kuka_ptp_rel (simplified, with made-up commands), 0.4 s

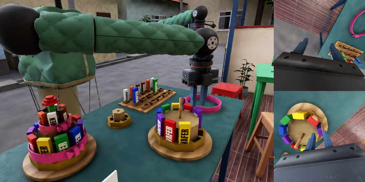R joints 93 24 -98 80 -86 84 -85, 906 -46 140, 0 0 -100, 65 76 0, 26. L joints 97 73 -87 103 -86 99 -143, 716 540 268, 0 0 -100, 12 -99 0, 74. Torso joints 631. Base. Camera 1057 -616 391, -56 76 -34, 81 58 -4

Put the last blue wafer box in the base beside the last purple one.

R: PTP_REL {A1 1.47, A2 2.07, A3 -0.37, A4 8.71, A5 0.21, A6 -0.03, A7 15.13}
R: GRIP(35.0)
L: PTP_REL {A1 0.06, A2 -0.05, A3 0.03, A4 -0.05, A5 0.04, A6 0.10, A7 0.00}
SET_torso({t1 -1.1})
